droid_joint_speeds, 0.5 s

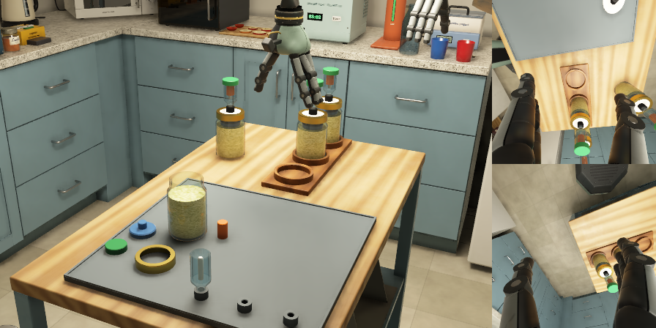R joints -36 135 38 111 -69 29 55, 492 -322 333, 0 0 -100, 0 100 0, 126, tips 0 -75 145, 23 74 147, 0 74 147, -23 74 147. L joints 111 14 -121 77 -70 26 -23, 612 108 245, -1 0 -100, 100 8 -1, 126, tips 0 76 145, 23 -71 150, 0 -74 147, -23 -69 150. Torso joints 840. Base. Camera -146 1094 615, 61 -68 -40, -74 -67 1

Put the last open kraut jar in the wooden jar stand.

[0.00, 0.00, 0.00, 0.00, 0.00, 0.00, 0.01, 0.00, 0.000, 0.000, 0.000, 0.000, 0.000, 0.000, 0.000, 0.000, 0.000, 0.000, 0.000, 0.000, 0.01, 0.08, -0.02, 0.04, 0.00, -0.01, -0.03, 0.09, 0.000, -0.019, 0.001, 0.000, 0.024, 0.000, 0.000, 0.018, 0.000, 0.000, 0.020, -0.001, 0.000, 0.000, 0.000, 0.000]
